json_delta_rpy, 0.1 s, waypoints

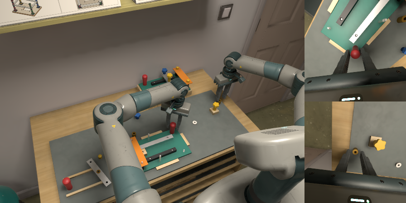R 669 -457 61, 0 0 -100, 0 100 0, 35. L 584 -101 75, 0 0 -100, 67 74 0, 38. Base. Camera -33 321 1014, 62 -30 -72, -41 -91 3

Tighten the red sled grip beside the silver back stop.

{"right": {"position": {"x": 0.0, "y": -0.5, "z": -0.2}, "rotation": {"roll": -0.1, "pitch": -0.2, "yaw": -0.5}}, "left": {"position": {"x": -0.4, "y": 0.7, "z": 0.7}, "rotation": {"roll": 0.1, "pitch": -0.2, "yaw": 49.1}, "grip": 0.31}, "base": {"forward": -0.3, "left": 0.8, "turn_left": 0.0}}
